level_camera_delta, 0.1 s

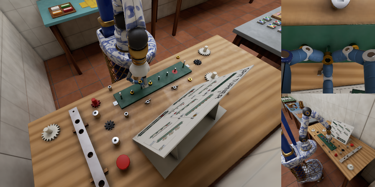R -24 526 427, 0 100 0, 100 0 0, 15, tips 0 -17 132, 14 8 132, -12 6 132. Base. Camera 1423, -4 82 57, 100 5 0

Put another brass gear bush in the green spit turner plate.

R502506499500498499486t500503498i495498497m506497496 B500500500
